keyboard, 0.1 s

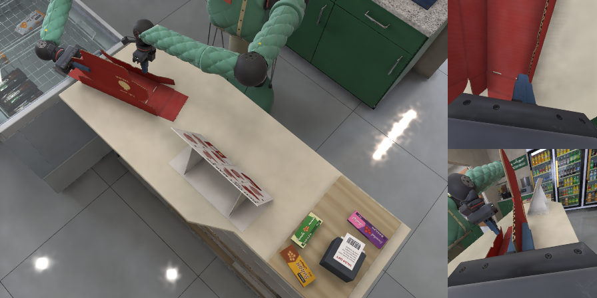R -494 1331 986, 91 0 -42, -42 4 -91, 2. L -277 1407 1042, -10 97 -20, 44 22 87, 0. Base. Camera 1499, 5 90 43, 100 -5 0

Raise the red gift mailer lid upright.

R> x2 L> d10 r6 s1 e8 l1
